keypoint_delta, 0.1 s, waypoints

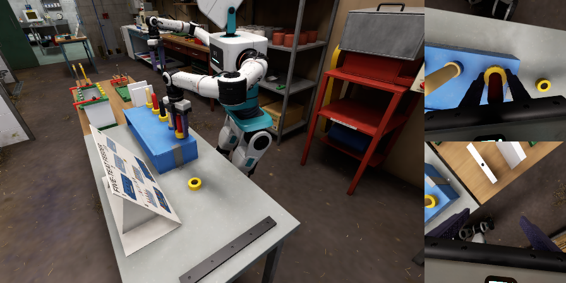R -368 367 1434, 0 100 0, 21 0 98, 128. L -166 512 815, 0 100 1, 77 0 -64, 52. Base. Camera 643, -3 57 82, 100 4 0

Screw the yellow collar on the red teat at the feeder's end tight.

R499500500503500499500500500 L499499499470500485530500513
